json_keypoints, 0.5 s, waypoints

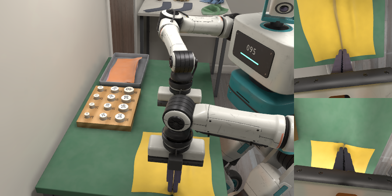R 442 86 865, 4 8 -100, -90 43 0, 2. L 531 272 864, -3 -7 -100, -90 43 0, 2. Base. Camera 750 713 1468, -26 -79 -55, -95 31 0
{"right": {"points": [437.2, 76.5, 984.3, 451.9, 81.0, 864.8, 431.9, 90.7, 864.7]}, "left": {"points": [534.3, 279.9, 984.1, 520.5, 276.4, 864.4, 540.6, 266.9, 864.4]}, "base": [0.0, 0.0, 0.000]}

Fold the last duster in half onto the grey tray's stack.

{"right": {"points": [437.9, 76.5, 1014.4, 451.1, 80.7, 894.8, 433.1, 89.4, 894.7]}, "left": {"points": [535.4, 280.1, 1011.7, 520.7, 276.9, 892.2, 540.6, 267.3, 892.0]}, "base": [0.0, 0.0, -0.001]}
